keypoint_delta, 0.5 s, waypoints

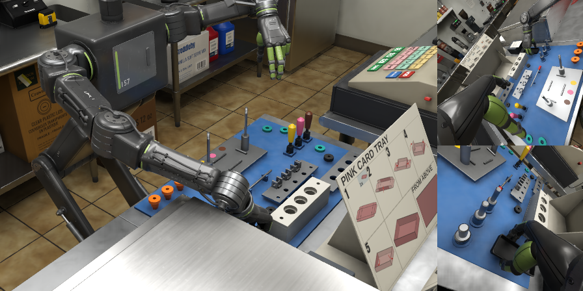R 66 880 931, -8 99 -11, 63 14 76, 47, tips 15 15 124, 24 77 125, 6 77 125, -10 40 64, -21 39 58. L 141 628 1372, 0 100 0, -31 0 95, 96, tips 15 12 123, 23 -106 124, 6 -106 125, -10 -40 66, -21 -39 60. Base. Camera 908, 0 55 84, 100 0 0

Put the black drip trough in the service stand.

R501489501509501512490497487t501515498i499492499m500492498r500500494l501501495 L500500500500500500500500500t500500500i500500500m500500500r500500500l499500500 B500500500
